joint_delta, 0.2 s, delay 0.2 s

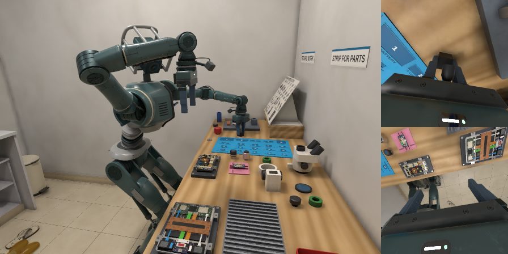R joints -2 125 28 106 -48 100 -150, 337 -343 332, 0 0 -100, 0 -100 0, 110. L joints 80 53 -87 88 -95 85 -8, 504 309 23, 0 0 -100, 69 73 0, 32. Torso joints 265. Base. Camera 530 -1083 484, -24 93 -29, 97 24 -5

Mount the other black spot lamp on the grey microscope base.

L532519516510520542450468 B500500500
